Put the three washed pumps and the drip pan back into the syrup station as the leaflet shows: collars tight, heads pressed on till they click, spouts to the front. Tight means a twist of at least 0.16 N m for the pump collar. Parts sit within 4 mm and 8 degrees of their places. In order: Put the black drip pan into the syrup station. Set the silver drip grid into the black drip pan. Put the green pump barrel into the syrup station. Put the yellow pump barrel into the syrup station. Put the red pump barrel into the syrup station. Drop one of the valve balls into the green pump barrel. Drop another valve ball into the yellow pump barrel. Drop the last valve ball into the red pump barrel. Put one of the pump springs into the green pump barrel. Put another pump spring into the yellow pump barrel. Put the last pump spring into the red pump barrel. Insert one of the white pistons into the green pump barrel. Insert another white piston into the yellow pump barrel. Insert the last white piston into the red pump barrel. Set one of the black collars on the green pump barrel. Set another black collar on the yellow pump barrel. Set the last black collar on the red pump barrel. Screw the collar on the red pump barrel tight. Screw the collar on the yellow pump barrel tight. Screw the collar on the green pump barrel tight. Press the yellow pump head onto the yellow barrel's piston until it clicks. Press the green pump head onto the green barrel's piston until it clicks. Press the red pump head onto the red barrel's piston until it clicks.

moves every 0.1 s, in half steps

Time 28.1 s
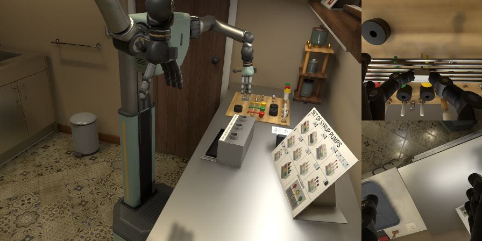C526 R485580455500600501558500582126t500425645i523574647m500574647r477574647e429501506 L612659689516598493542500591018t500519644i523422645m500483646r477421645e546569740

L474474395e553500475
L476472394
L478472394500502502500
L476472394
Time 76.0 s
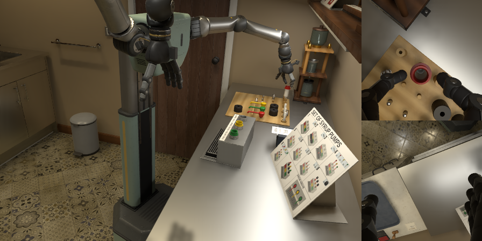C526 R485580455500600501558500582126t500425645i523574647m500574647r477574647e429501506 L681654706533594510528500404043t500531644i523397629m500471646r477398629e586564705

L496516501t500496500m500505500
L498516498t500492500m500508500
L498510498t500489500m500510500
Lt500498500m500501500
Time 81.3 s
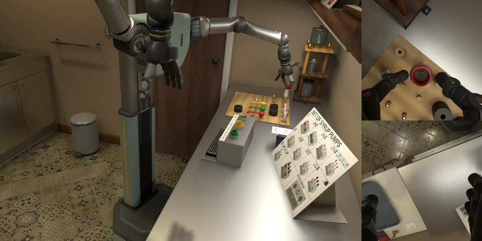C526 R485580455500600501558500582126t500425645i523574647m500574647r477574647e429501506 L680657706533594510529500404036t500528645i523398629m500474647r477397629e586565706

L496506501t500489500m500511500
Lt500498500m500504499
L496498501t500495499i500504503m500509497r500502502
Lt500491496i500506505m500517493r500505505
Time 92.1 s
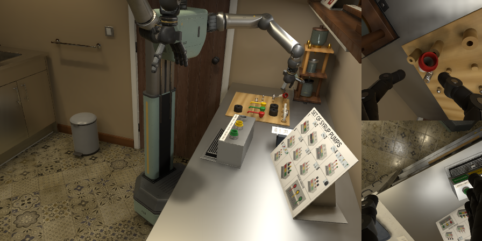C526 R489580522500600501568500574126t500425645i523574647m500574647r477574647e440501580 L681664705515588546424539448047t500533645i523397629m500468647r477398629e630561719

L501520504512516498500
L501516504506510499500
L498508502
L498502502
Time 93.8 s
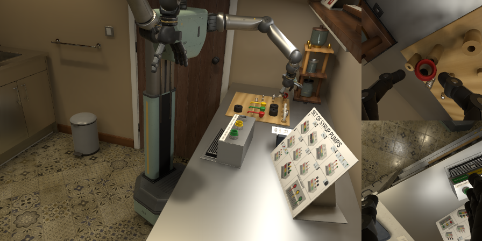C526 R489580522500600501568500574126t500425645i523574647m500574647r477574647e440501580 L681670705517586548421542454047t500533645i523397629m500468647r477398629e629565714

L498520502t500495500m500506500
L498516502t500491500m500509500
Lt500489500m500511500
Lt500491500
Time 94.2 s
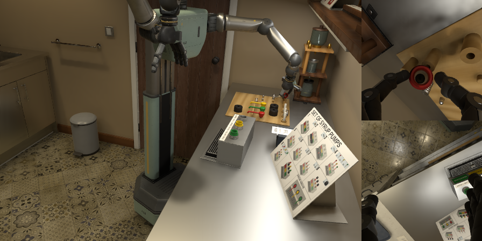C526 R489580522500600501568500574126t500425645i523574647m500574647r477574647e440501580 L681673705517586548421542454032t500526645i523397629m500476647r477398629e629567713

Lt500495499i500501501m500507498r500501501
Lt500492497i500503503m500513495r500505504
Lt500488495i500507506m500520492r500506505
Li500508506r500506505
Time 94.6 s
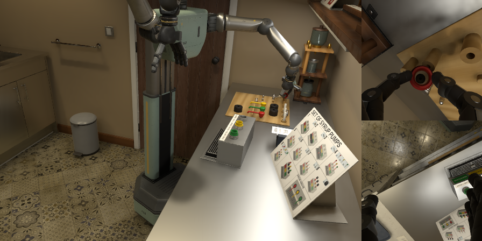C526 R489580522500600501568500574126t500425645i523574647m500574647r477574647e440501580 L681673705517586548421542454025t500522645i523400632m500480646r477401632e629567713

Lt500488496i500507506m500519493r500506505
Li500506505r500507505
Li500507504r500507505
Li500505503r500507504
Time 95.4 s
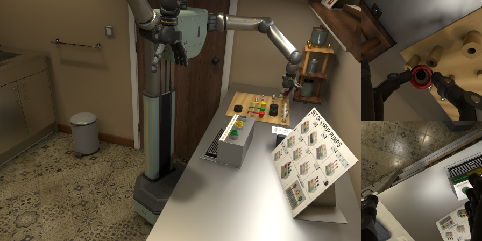C526 R489580522500600501568500574126t500425645i523574647m500574647r477574647e440501580 L681669705518586548421542454025t500522644i523416643m500480646r477417643e629564715

L498422502r500504502
L498430502
L496444501e496464501
L486452500498502500500r500502501e495460509
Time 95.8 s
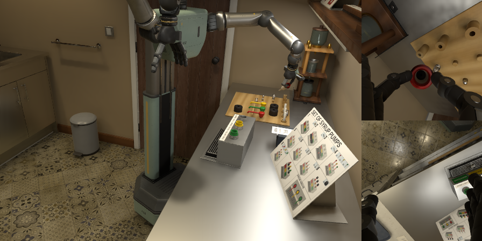C526 R489580522500600501568500574126t500425645i523574647m500574647r477574647e440501580 L681654705518586548421542454025t500522644i523416643m500480646r477420644e629555719

L473454494494506499500e494456527
L453456480488508500500
L437452464484508500500
L428456447482510498500e490468532
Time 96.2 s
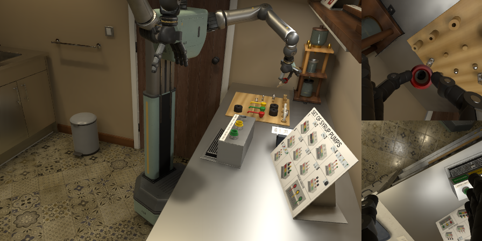C526 R489580522500600501568500574126t500425645i523574647m500574647r477574647e440501580 L672645700521590539419538455025t500522644i523416643m500480646r477422645e627546728

L424462434482512498500e487458512
L424470430482510500500e490464499
L426474427480510501500e494478499
L428478427480510501500e496484497
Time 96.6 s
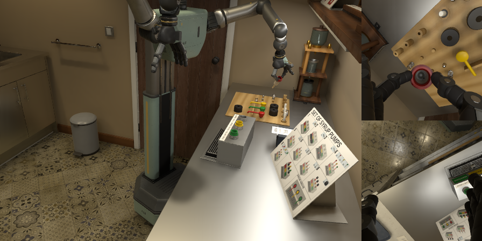C526 R489580522500600501568499573126t500425645i523574647m500574647r477574647e440501580 L656638684525594524416533457025t500522644i523416643m500480646r477422645e625539730

L426478427480510501500e497486492
L426476429480510501500e496486488
L426476427478510501500e496486484
L428478427478510501500
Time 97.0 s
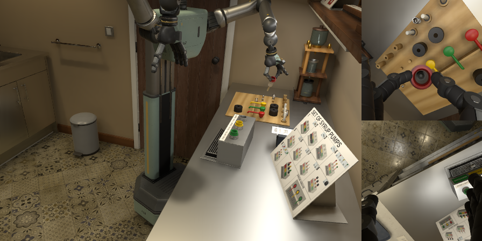C526 R489580522500600501568500574126t500425645i523574647m500574647r477574647e440501580 L640633667527596507413527459025t500522644i523416643m500480646r477422645e624536728

L427476425478510501500
L428476427480508503500
L426478427480508503500
L428478427478508501500e495486460
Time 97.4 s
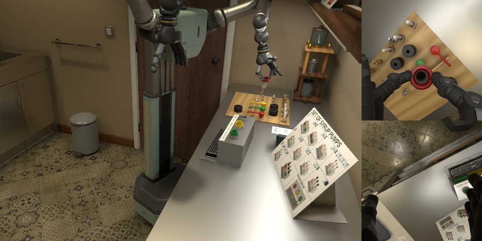C526 R489580522500600501568500574126t500425645i523574647m500574647r477574647e440501580 L624628650526596491410521462025t500522644i523416643m500480646r477422645e623533722

L428476427478508501500e492484459
L426476427478508501500e492486455
L426478427478508501500e492490453
L428478427478508503500e489492451
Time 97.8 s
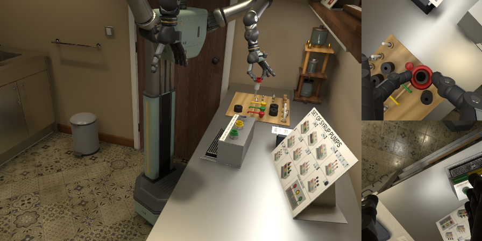C526 R489580522500600501568499574126t500425645i523574647m500574647r477574647e440501580 L608623633525593474408514464025t500522644i523416643m500480646r477422645e621530712

L430478429480508503500e489498447
L430478429480506501500e493506445
L428478427478506501500e488506439
L430482427478506503500e486504441
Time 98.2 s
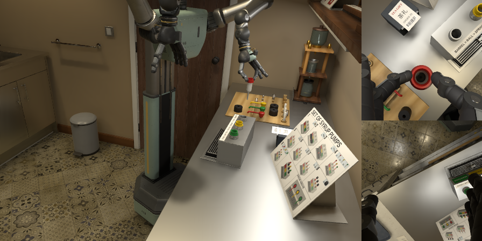C526 R489580521500600501568499574126t500425645i523574647m500574647r477574647e440501580 L593619615522588459406508467025t500522644i523416643m500480646r477422645e619529699

L434490426478506503500e482506440
L443502425478506503500e484516440
L456512431480504503500
L475520451486502502500
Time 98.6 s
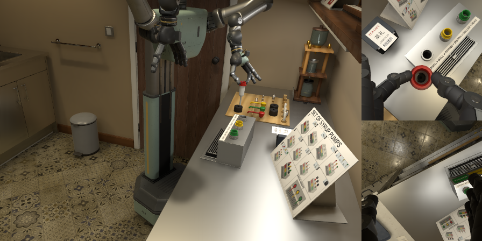C526 R488580521500600501568499573126t500425645i523574647m500574647r477574647e440501580 L580619598519582445405502470025t500522644i523416643m500480646r477422645e615532686

L490524471490502501500
L500514488
hold
L501498504498500500500
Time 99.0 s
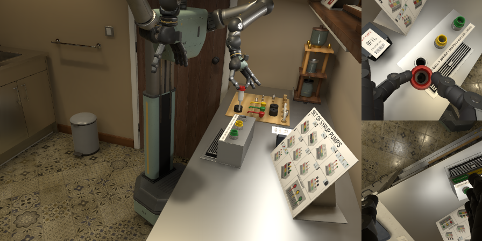C526 R489580522500600501568499574126t500425645i523574647m500574647r477574647e440501580 L579622594518579442404500471025t500522644i523416643m500480646r477422645e615536683

L499498504
hold
hold
hold
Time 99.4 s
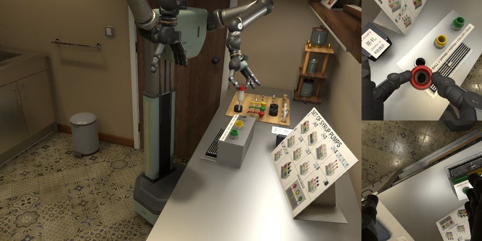C526 R488580521500600501568499574126t500425645i523574647m500574647r477574647e440501580 L579622594518579441404500471025t500522644i523416643m500480646r477422645e615536683

hold
L501498506
hold
hold
hold
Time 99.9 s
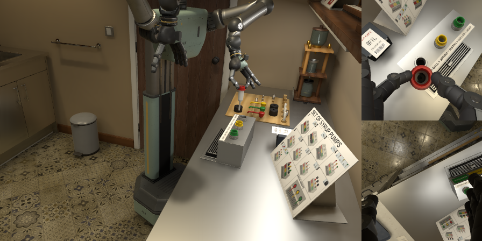C526 R489580522500600501568499574126t500425645i523574647m500574647r477574647e440501580 L579622594518579441404500471025t500522644i523416643m500480646r477422645e615536683

L503500496
L506500485
L508500473502500500500
L509500464504500499500
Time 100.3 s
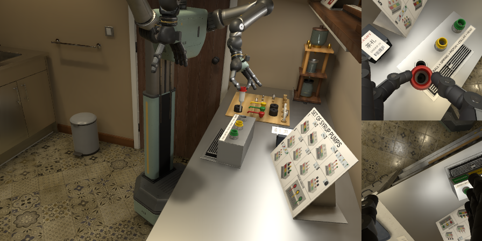C526 R489580522500600501568499574126t500425645i523574647m500574647r477574647e440501580 L580623590518579442404500471025t500522644i523416643m500480646r477422645e615537682

L511500460504500499500
L513500460
L510502470502500500500
L508504483
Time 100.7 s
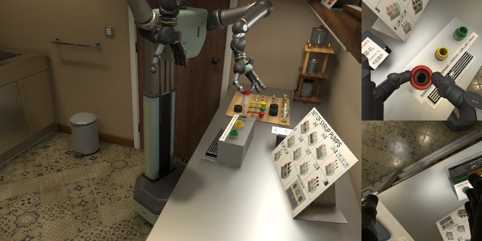C526 R488580521500600501568499574126t500425645i523574647m500574647r477574647e440501580 L583623581518581444404501471025t500522644i523416643m500480646r477422645e612538677

L501510494
L500516500
L501528504
L501540504
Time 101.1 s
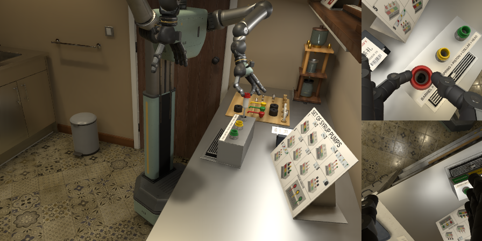C526 R488580522500600501568499574126t500425645i523574647m500574647r477574647e440501580 L583627580518581444404501471025t500522644i523416643m500480646r477422645e612541675

L499554504
L500560502
L501564504
L499564504
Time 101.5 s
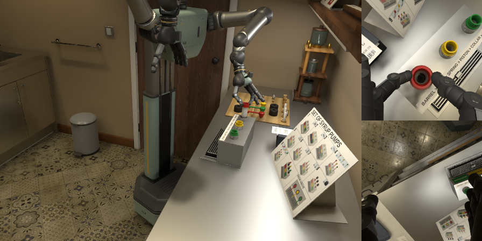C526 R489580521500600501568499574126t500425645i523574647m500574647r477574647e440501580 L584641580518581444404501471025t500522644i523416643m500480646r477422645e613549673

L499558504e498536488
L501550504e496528488
L499536504
L499526504
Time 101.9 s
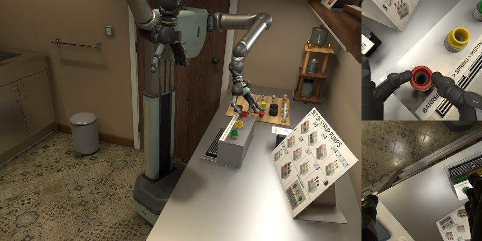C526 R489580521500600501568499574126t500425645i523574647m500574647r477574647e440501580 L583652580518581444404501471024t500522644i523416643m500480646r477422645e613556670

L501512504
hold
L500500502
hold
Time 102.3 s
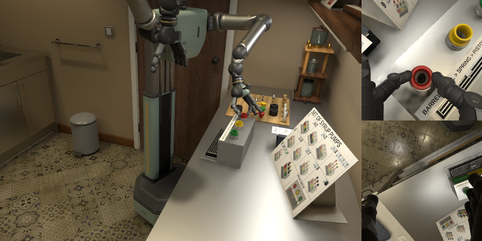C526 R488580522500600501568499574126t500425645i523574647m500574647r477574647e440501580 L583654580518581444404501471024t500522644i523416643m500480646r477422645e613557670

Lt500491497i500496498m500514495
L500498502t500497499i500499499m500505499
Lt500501500i500501500m500499500
L500496502i500501501
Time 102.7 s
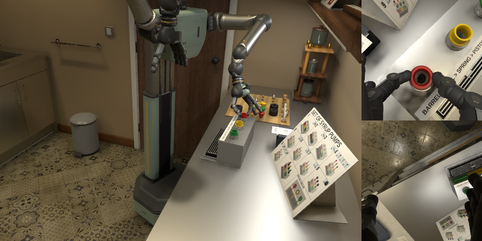C526 R489580522500600501568499574126t500425645i523574647m500574647r477574647e440501580 L583654580518581444404501471027t500523644i523416643m500478646r477422645e613557670

Lt500501500
L500496502t500501500m500499500
L501496504t500503500i500498499m500497500r500496498
Lt500505500i500497498m500495500
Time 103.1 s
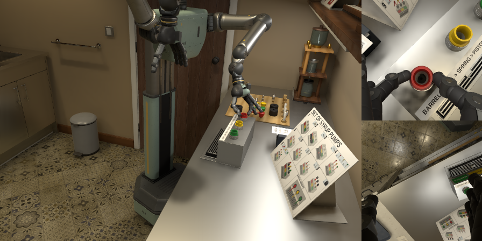C526 R489580521500600501568499574126t500425645i523574647m500574647r477574647e440501580 L583653580518581444404501471031t500525644i523414642m500476646r477420645e613556670

Lm500496500r500496498
Lt500502500i500493495r500490495
Lt500501500i500488491r500486492
L498496502i500489492r500488492
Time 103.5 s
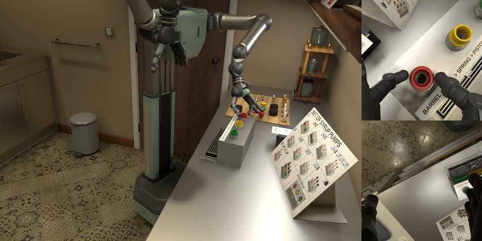C526 R489580521500600501568499574126t500425645i523574647m500574647r477574647e440501580 L583653580518581444404501471037t500528645i523410639m500473646r477408638e613556670

L498488502
L500478502i500488490r500496497
L501474504r500495496
L499474504i500491493
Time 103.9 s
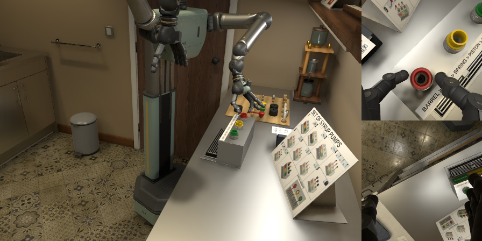C526 R489580521500600501568499574126t500425645i523574647m500574647r477574647e440501580 L583649580518581444404501471038t500528645i523402633m500473646r477404635e613554671

L499482504r500496497
Lr500496497
Lr500496497
Lr500496496
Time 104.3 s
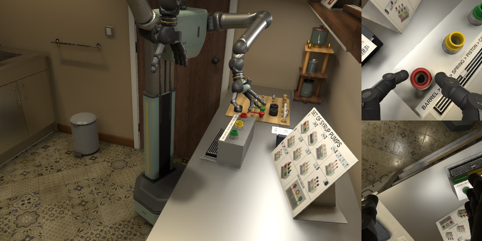C526 R489580521500600501568499574126t500425645i523574647m500574647r477574647e440501580 L583648580518581444404501471038t500528645i523398630m500473646r477401632e613553671

Lt500501500m500499500
Lt500508503m500493502
Lt500523505m500478504
Lt500537503m500463502r500499499
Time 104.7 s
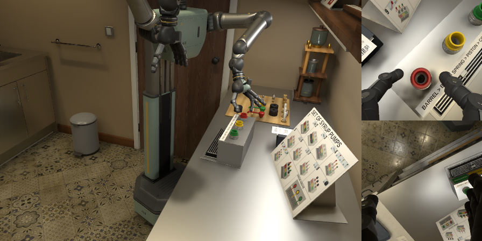C526 R489580522500600501568499574126t500425645i523574647m500574647r477574647e440501580 L583648580518581444404501471063t500541648i523398629m500459650r477398630e613553671

Lt500536499m500462498
Lt500529496m500473496
hold
Lt500509497
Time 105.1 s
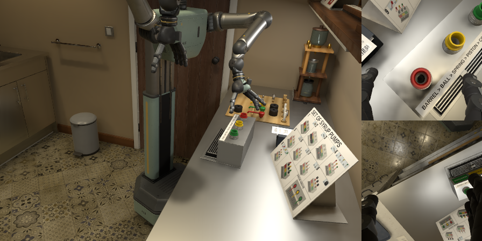C526 R489580521500600501568499574126t500425645i523574647m500574647r477574647e440501580 L583648580518581444404501471126t500573646i523398629m500427647r477398629e613553671

L500498502
L503498506t500500499m500501500
L509502523502496500500t500496499m500505500
L518504544504490499500t500493500m500508500
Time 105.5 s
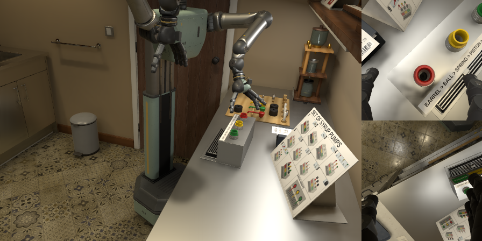C526 R488580521500600501568499574126t500425645i523574647m500574647r477574647e440501580 L585648583519582446405502469124t500571645i523398629m500430647r477398629e613553672

L527508565504482499500t500491500m500510500
L536512584506478501500t500490499m500510499
L541514595506474501500t500491499m500510499
L543512597506472501500t500493499m500510499
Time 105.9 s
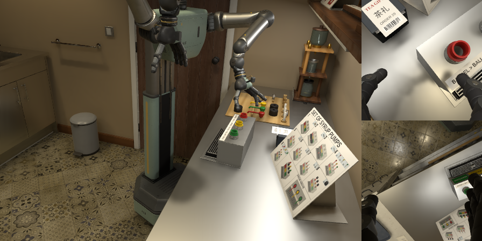C526 R489580522500600501568499574126t500425645i523574647m500574647r477574647e440501580 L593651601528584453412503453100t500561645i523398629m500443646r477398629e618552680

L544514599508474501500t500494500m500511500
L546516601510474501500t500494500m500511500e517494538
L546514601508472501500t500493500m500512496
L546512599508472501500t500492500m500512492
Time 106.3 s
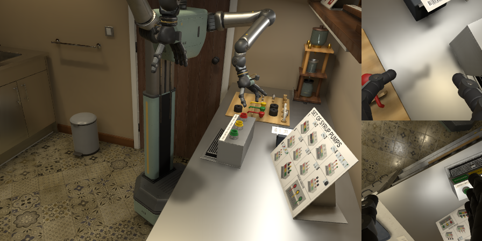C526 R488580521500600501568499574126t500425645i523574647m500574647r477574647e440501580 L603654623535587464423505436079t500554645i523398629m500457644r477398629e623552690

L546514601508472501500t500491500m500511488
L546516599508472503500t500491498m500510488
L544514599506472503500t500491495m500510492
L544514599506472503500t500491492m500510496e515502569
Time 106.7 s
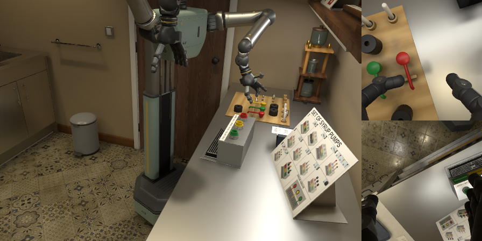C526 R489580522500600501568499574126t500425645i523574647m500574647r477574647e440501580 L613658645539589477438507422055t500544642i523398629m500471631r477398629e627553703

L543514597506474503500t500491489m500510499e512502571
L543514597506474503500t500490488m500506500e508504576
L546514599507472505500t500490491m500505500
L546514601507472505500t500492495e503526596
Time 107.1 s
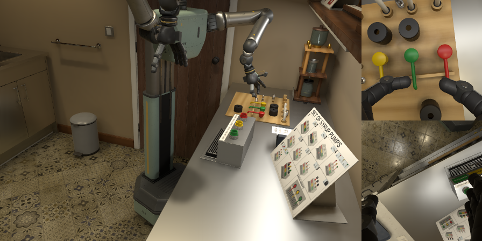C526 R489580521500600501568499574126t500425645i523574647m500574647r477574647e440502580 L622661666540591489455509411034t500531629i523398629m500479631r477398629e629554721

L546514601507472505500t500493499e496534607
L546516599505472505500t500494500e489528600
L545514597504474503500t500493501e481516595
L545514597505472505500t500497499i500501501m500503498r500501501e474520594
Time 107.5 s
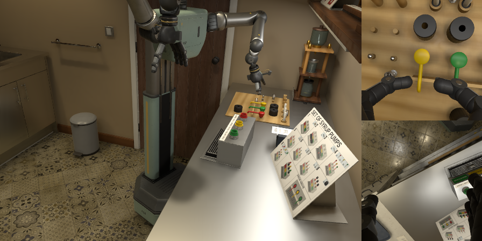C526 R489580522500600501568499574126t500425645i523574647m500574647r477574647e440501580 L633665688537593501474511404026t500524629i523398629m500480631r477398629e626559745

L545514597505472505500t500499500i500500499m500500499r500499500e468528593
L545514597505474505500t500498500m500499500
L546516599505472505500t500498499i500501500m500503499r500501501
L546516599503472506500t500499500i500499499m500499501r500501500
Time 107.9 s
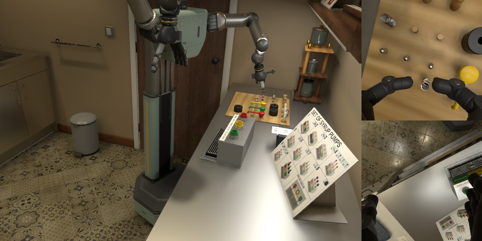C526 R489580522500600501568499573126t500425645i523574647m500574647r477574647e440501580 L642669710531595511494513401023t500522629i523399629m500482630r477398629e618565764

L545520597503472506500t500499500i500500501
L543528595503472506500r500499499
L537540580503474506500i500500501r500499500
L529548565503478506500e495514505
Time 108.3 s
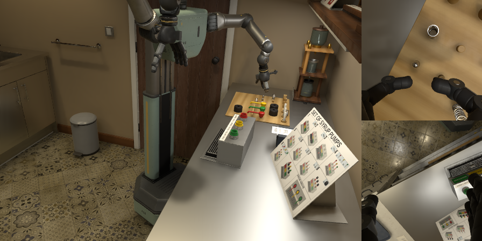C526 R489580522500600501568500574126t500425645i523574647m500574647r477574647e440501580 L651676729523596518514515402024t500522629i523398630m500480631r477397629e612568774

L517546538503484504500
L506540517500490502500i500498498
L500522502500496500500i500498498
hold
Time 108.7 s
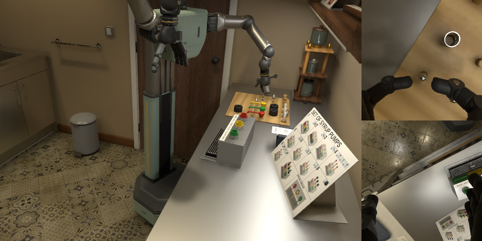C526 R489580522500600501568500574126t500425645i523574647m500574647r477574647e440502580 L653683732520596520519516403024t500522629i523399631m500480631r477398629e613570772

hold
Li500497497
hold
hold
hold
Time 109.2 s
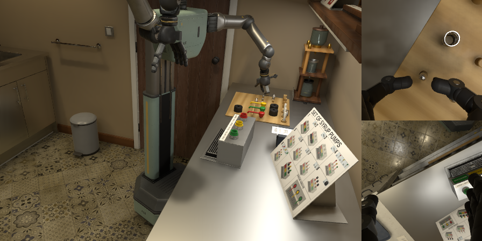C526 R489580522500600501568500574126t500425645i523574647m500574647r477574647e440502580 L653683732520596520519516403024t500522629i523399631m500480631r477398630e613570772

hold
hold
L496498499
hold
